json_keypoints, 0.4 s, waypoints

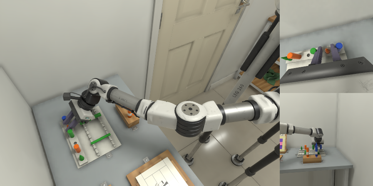R 743 -629 48, 70 -22 -68, -30 -95 1, 28. Base. Camera 865 -164 739, -51 -39 -76, -65 76 5
{"arm": {"points": [659.7, -602.7, 130.0, 750.6, -606.2, 48.1, 736.2, -652.4, 48.4]}, "base": [0.0, 0.0, 0.000]}

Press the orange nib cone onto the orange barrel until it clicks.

{"arm": {"points": [659.6, -602.8, 118.8, 750.5, -606.3, 36.9, 736.1, -652.5, 37.2]}, "base": [-0.1, 0.0, 0.000]}
